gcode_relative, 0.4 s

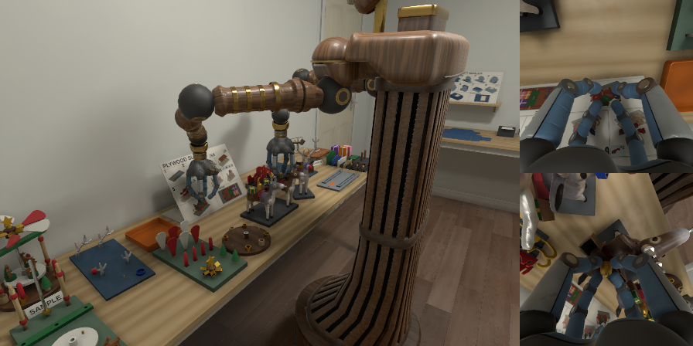R 409 71 179, -1 0 -100, -15 99 0, 28, tips 0 -24 179, 23 0 178, 0 24 179, -24 0 178. L 628 374 112, -1 0 -100, -65 76 0, 34, tips 0 27 178, 27 0 179, 0 -26 178, -26 0 179. Base. Camera -379 1232 711, 58 -73 -35, -79 -61 -2

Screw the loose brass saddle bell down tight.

T1 G91 G1 X0.0 Y0.0 Z0.0 A0.0 B-0.2 C0.4 S23.7
T1 M100 (thumb) 0.0 4.9 0.7
T1 M100 (index) -3.3 -0.3 0.6
T1 M100 (middle) 0.0 -3.9 0.0
T1 M100 (ring) 2.1 -0.1 1.0
T2 G91 G1 X0.0 Y0.0 Z0.0 A0.0 B0.0 C0.0 S34.1
